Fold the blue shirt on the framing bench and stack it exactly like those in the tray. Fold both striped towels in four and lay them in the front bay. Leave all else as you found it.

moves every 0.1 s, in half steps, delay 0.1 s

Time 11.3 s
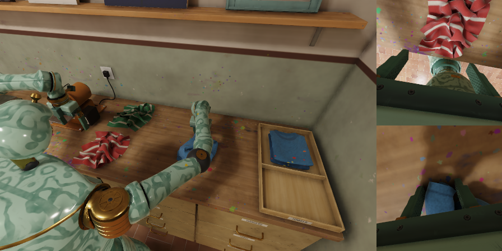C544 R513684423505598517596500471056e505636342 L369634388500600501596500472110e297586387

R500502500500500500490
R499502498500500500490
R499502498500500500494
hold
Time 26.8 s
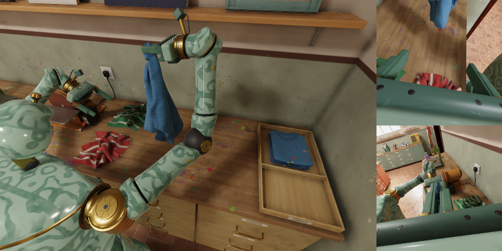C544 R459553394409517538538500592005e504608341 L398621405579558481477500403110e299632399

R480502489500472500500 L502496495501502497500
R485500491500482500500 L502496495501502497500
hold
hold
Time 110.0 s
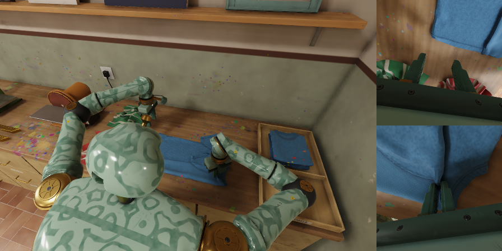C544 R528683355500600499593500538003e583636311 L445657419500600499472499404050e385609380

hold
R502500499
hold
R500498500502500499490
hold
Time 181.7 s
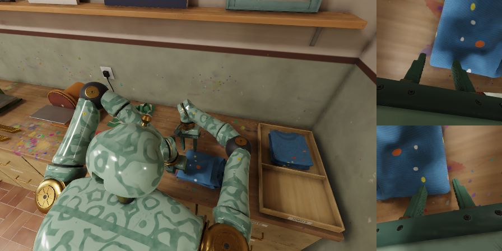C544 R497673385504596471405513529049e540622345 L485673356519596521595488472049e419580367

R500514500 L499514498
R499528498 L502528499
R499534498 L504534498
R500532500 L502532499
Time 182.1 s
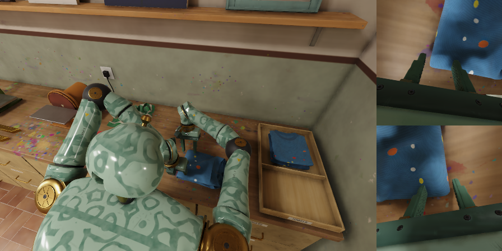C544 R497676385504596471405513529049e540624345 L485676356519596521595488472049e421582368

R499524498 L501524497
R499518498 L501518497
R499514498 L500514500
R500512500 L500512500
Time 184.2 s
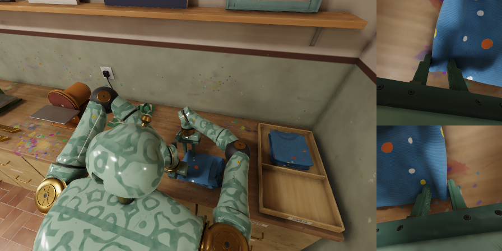C544 R497682385504596471405513529032e540628345 L486683355518596522595488472032e425586369

R504506498500500500490 L504502498500500500491
R504506498500500500490
R502506499500500500494 L502502499500500500494
R504506498 L504502498
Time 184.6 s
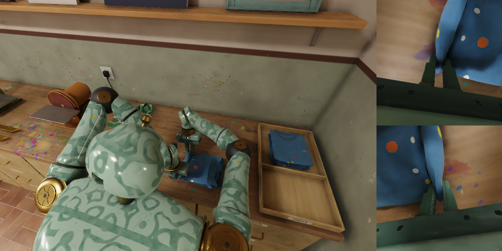C544 R498682384505596472405513528014e541628345 L486683355519596522595488472014e425586369

R504506498501500502495 L504502500501500502495
R504506498501500502495 L504504500499500503495
Re504512498 L504502498
hold
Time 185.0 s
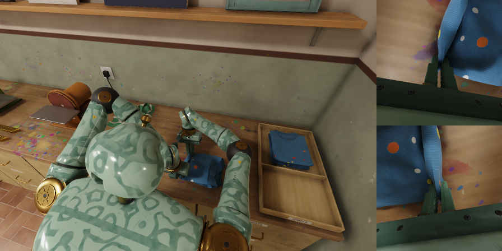C544 R498682384504596472405513528008e542628344 L487683355518596522595488472007e426586369

R504506500
hold
hold
hold
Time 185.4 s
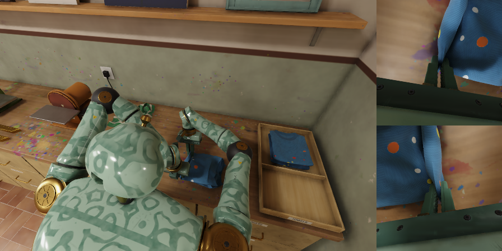C544 R498682384504596472405512528008e542629344 L487683355518596522595488472007e426586368

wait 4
R506492498502500504500 L506486498501500502500
R512476497503500507500 L511470495502502506500
R514464497504500509500 L515458494502500510500
R514458497504500509500 L515456494502500510500
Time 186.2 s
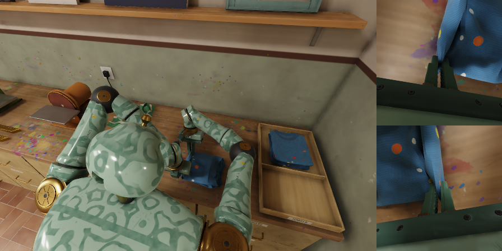C544 R500679384501596473405509529008e544628344 L489679355516596523595491471007e427584367

R516456496505502507500 L516456496504502505500
R520456496505504502500 L520456496506506498500
R524454496505506502500 L522454495507508495500
R524452495505506502500 L520454496507508495500
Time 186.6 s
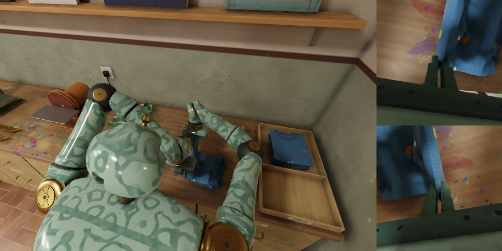C544 R503670383497597476405504530008e550624341 L492670354514596525595494469007e428579363

R524454495507506501500e526484485 L520454496507506495500
R524454496507506501500 L522454495507506495500
R524454496507506501500 L522454495507506495500
R522456495506506500500 L520458496507506495500
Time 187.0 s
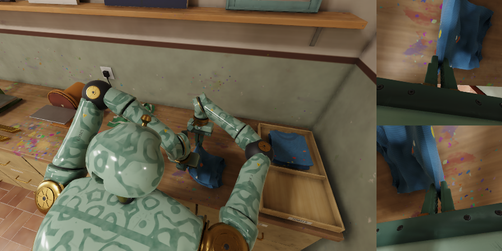C544 R509661382494598481406501535008e556620338 L497660353519594529593492464007e427575360

R514472497504504500500 L514474497
L504490498502502499500
hold
hold
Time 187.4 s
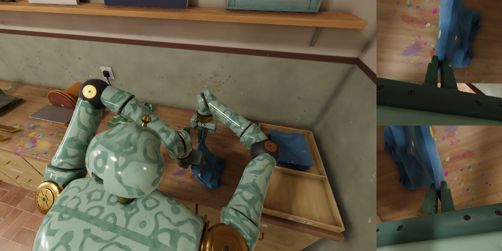C544 R511656382494599484407500537008e559616336 L499656353521593531592492462007e427573358

hold
hold
R500500500
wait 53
R513480499507506501500 L508480499502506495500
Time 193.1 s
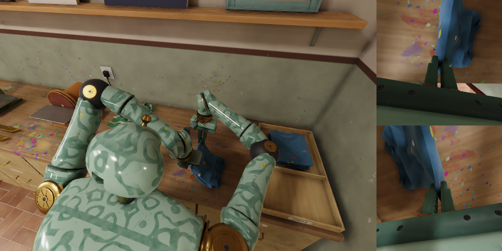C544 R511656382494598484407500537008e558617336 L499656353521593531592492462007e426573358

R524462496512512504500 L518462501507512491500
R533452495515514505500 L522452500508514488500
R533452495515514505500 L522452500506514489500
R533452497516514502500 L522452502506514489500
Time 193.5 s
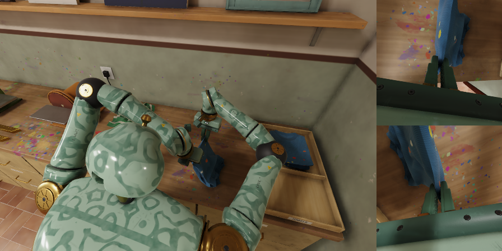C544 R515650382491599491409496542008e563615332 L502650354528591532589488456007e424572358

R533452495516514502500 L522454502508512488500
R533454495514514503500 L522452500508512488500
R533452495515514505500e526494474 L522452500506514489500
R532454498517514504500e524496475 L522452502506514489500
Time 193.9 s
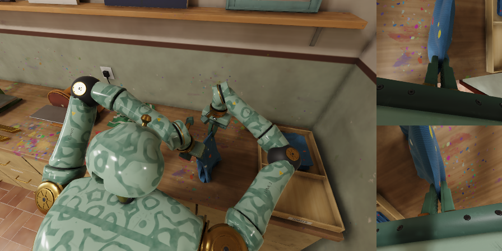C544 R522640381489599503414489550008e570612326 L507641354538586534584484447007e421570358

R532456498516514502500e524494473 L520456502506514489500
R529460501514516503500 L515460509510516492500
R524468505512520504500 L508468520511518495500
R522474511513522505500 L507472527514518497500
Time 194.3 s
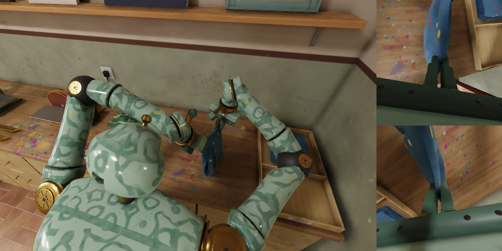C544 R528632380487598514419482556008e574610321 L510633355546582533577481440007e418571359

R520474511515522505500 L507474527514518498500
R521472509514522503500 L506472526514518498500
R521472509514522503500 L505472524514518498500
R520474511514522503500 L504472526512518497500
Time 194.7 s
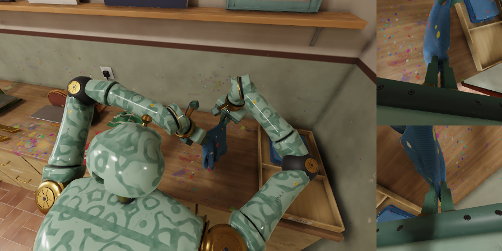C544 R533626383487596526430472566007e577610318 L512626361552578535568487427007e415573362

R522474511513522505500 L504472526512518497500
R522472511513522505500 L506472526514520498500
R521472509514522503500 L506472526514520498500
R523472508514522503500 L506472526514518498500
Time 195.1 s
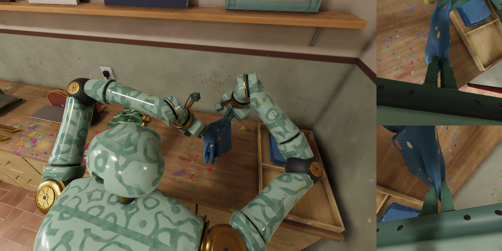C544 R537621385489592537442464573007e579610316 L513621367557574534557494418007e412576365

R522474511514522503500 L506474526514516498500
R520484518517522504500 L508482531515514500500
R521492524519520503500 L510490541518512501500
R520498527517518504500e503524503 L512496545520512502500
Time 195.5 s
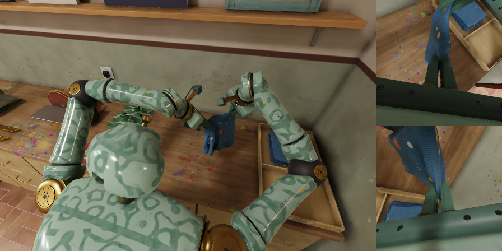C544 R542616387494587548455455577007e580610314 L515616373562571535547502412007e411579368

R520498527519516503500 L515496546523510503500
R520498527519518503500 L514496544523510503500
R521496526519518503500 L514496544521510504500
R520496527519518503500 L514498544520510502500
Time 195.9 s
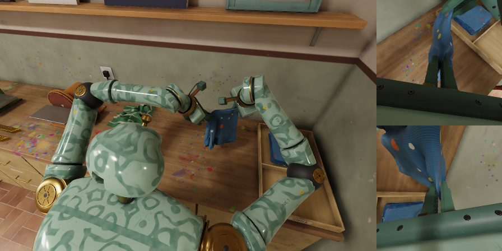C544 R546616393498581559466444576007e581615314 L518616383562567540540517410007e412583370

R520498527518518501500 L514496544522508502500
R519498525518518501500e506508493 L514496544523508503500
R519496525519516503500e506506493 L514496544523510503500
R519496525519518503500e507506491 L514496544521510504500
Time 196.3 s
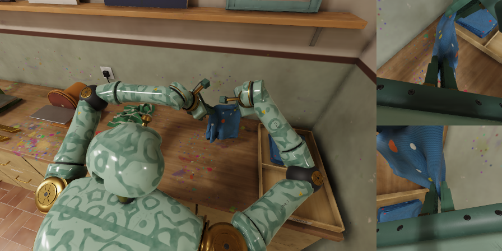C544 R550615399505573568476434572007e581618314 L521615392563562546534531411007e414587372

R518496523519516503500e504504494 L512496540520508502500
R512496514512510502500e504502494 L508496525513506501500
hold
hold
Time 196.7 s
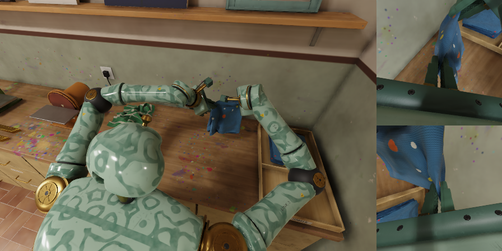C544 R554615404511565575485426566007e582619313 L523615400565558550527543414007e416590374

hold
hold
hold
hold
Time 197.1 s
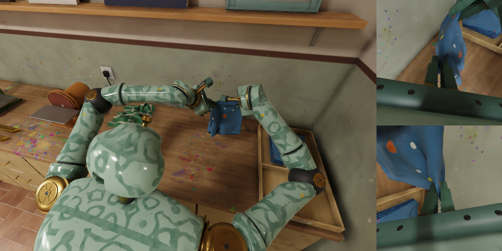C544 R554615404511565576485426566007e582619313 L523615400565558550527543414007e416590374

hold
hold
hold
hold
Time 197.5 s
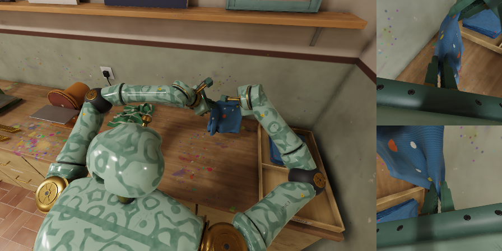C544 R554615404511565575485426566007e582619313 L523615400565558550527543414007e416590374

hold
hold
hold
hold
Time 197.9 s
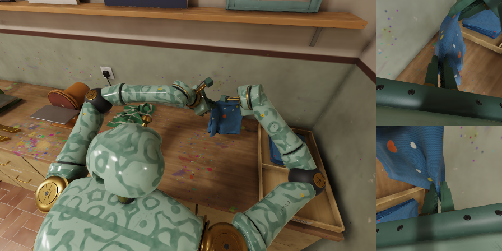C544 R554615404511565575485426566007e582619313 L523615400565558550527543414007e416590374

hold
hold
hold
hold
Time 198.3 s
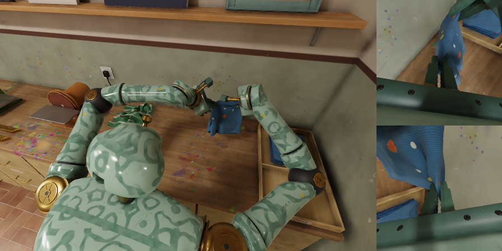C544 R554615404511565575485426566007e582619313 L523615400565558550527543414007e416590374

hold
hold
hold
hold
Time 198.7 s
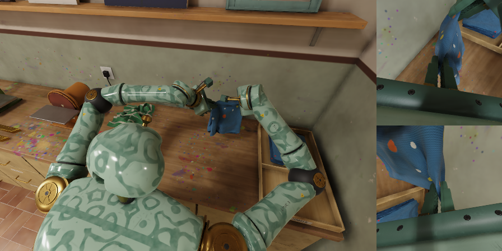C544 R554615404511565575485426566007e582619313 L523615400565558550527543414007e416590374

R497498499 L497498499
R492498501 L492498501 B500499499
R487498505 L486498503500498500500 B501497497
R482500508500498500500 L481498506 B501496494
